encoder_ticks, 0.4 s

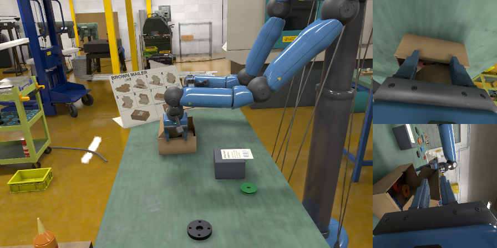R joints 31 16 73 90 -112 1, 501 -228 198, 15 99 0, 3 0 100, 26. L joints -10 37 58 22 -93 -86, 623 31 88, -5 -38 -92, 99 -14 0, 66. Torso joints 762. Base. Camera 761 1156 616, -15 -91 -38, -98 18 -4
2400,2233,2880,3069,769,2060,26,1931,2464,2704,2303,988,1065,66,762,0,0,2048

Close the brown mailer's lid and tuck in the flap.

2392,2204,3170,2885,763,2095,34,1928,2467,2683,2297,1003,1063,66,761,0,0,2048
